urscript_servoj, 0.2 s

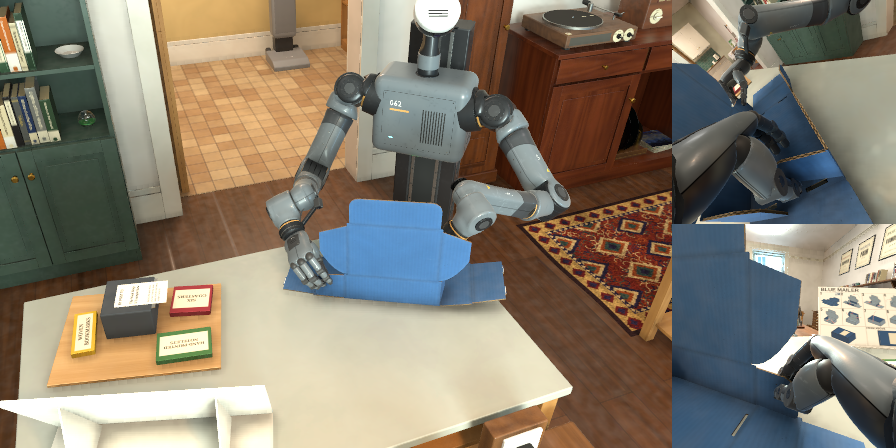R joints 31 17 -11 91 53 -55 14, 696 -64 854, 10 67 -73, 93 21 32, 0, tips 17 38 123, 24 53 125, 6 50 122, -13 48 120. L joints 32 46 -22 110 77 -81 -27, 556 148 834, 1 1 -100, -31 95 1, 49, tips 17 -14 124, 26 -79 125, 6 -79 125, -13 -40 66. Torso joints 530. Base. Camera 1755 355 1829, -76 -28 -58, -36 93 1
servoj([0.5418, 0.3047, -0.1844, 1.5873, 0.9302, -0.9566, 0.2416]) # right
rq_move(255) # right
set_thumb([0.017, 0.038, 0.123]) # right
set_index([0.024, 0.053, 0.125]) # right
set_middle([0.006, 0.050, 0.122]) # right
set_ring([-0.013, 0.048, 0.120]) # right
servoj([0.5630, 0.8079, -0.3801, 1.9117, 1.3504, -1.4199, -0.4772]) # left
rq_move(126) # left
set_thumb([0.017, -0.014, 0.124]) # left
set_index([0.026, -0.079, 0.125]) # left
set_middle([0.006, -0.079, 0.125]) # left
set_ring([-0.013, -0.040, 0.066]) # left
set_torso([0.530])
set_base([0.000, 0.000, 0.0000])

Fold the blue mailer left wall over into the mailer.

servoj([0.5397, 0.3039, -0.1871, 1.5813, 0.9321, -0.9554, 0.2339]) # right
set_thumb([0.020, 0.070, 0.108]) # right
set_index([0.022, 0.027, 0.111]) # right
set_middle([0.006, 0.043, 0.118]) # right
set_ring([-0.013, 0.047, 0.120]) # right
servoj([0.5732, 0.7914, -0.4016, 1.9130, 1.3309, -1.4102, -0.4588]) # left
rq_move(125) # left
set_ring([-0.013, -0.041, 0.066]) # left
set_base([0.000, 0.000, -0.0001])
